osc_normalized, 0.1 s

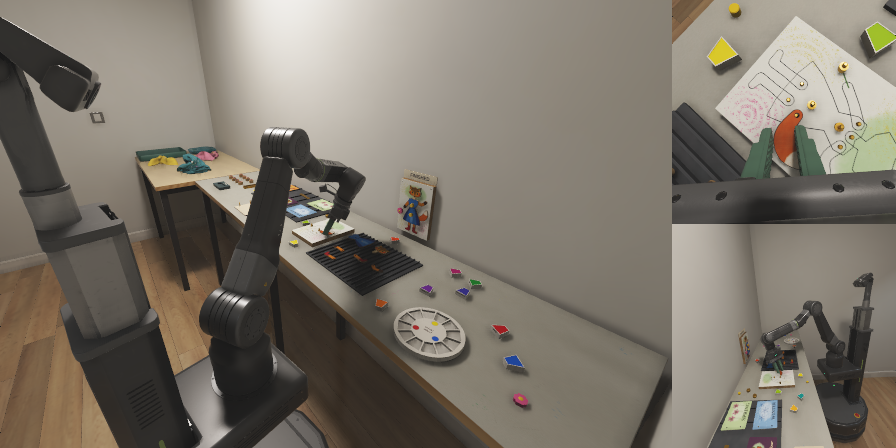R 569 218 837, -29 35 -89, 80 60 -3, 23. Base. Camera -177 -565 1342, 65 64 -40, 70 -72 -1

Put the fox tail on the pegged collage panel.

[0.001, -0.002, -0.007, 0.000, 0.000, 0.000, 0.70, 0.000, 0.000, 0.000]
